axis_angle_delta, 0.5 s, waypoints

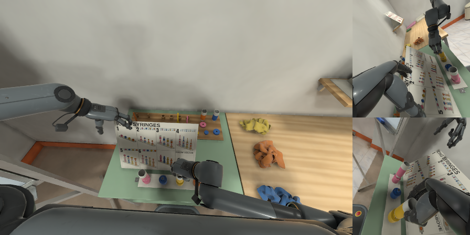R 289 -5 141, -1 0 -100, 50 87 0, 28, tips 16 24 123, 25 68 125, 6 69 124, -14 42 57. L 420 279 315, 0 0 -100, -34 94 0, 96, tips 17 12 122, 29 -106 123, 6 -107 125, -13 -40 66. Base. Camera 125 3 786, 61 3 -79, 5 -100 0

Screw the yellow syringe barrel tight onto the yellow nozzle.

right position: 0.2 0.0 0.0; rotation: -0.02 -0.01 -1.00 57.5; gripper: 1.3; thumb: 0.3 1.8 -0.5; index: -0.1 -0.9 -0.3; middle: 0.0 -0.8 -0.3; ring: 0.0 -0.1 0.0
left position: 0.0 0.1 0.0; thumb: 0.0 0.0 0.0; index: 0.0 0.0 0.0; middle: 0.0 0.0 0.0; ring: 0.0 0.0 0.0
base: 0.0 0.0 0.0
